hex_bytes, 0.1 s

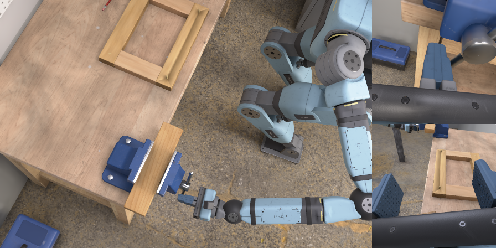R 290 1131 1140, -33 8 -94, -92 -26 30, 94. L 116 1431 254, -96 13 25, 25 0 97, 0. Camera 1442, 8 94 34, 100 -9 0

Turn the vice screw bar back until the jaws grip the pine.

8008008008008008000007E28E57EA800800800FFA
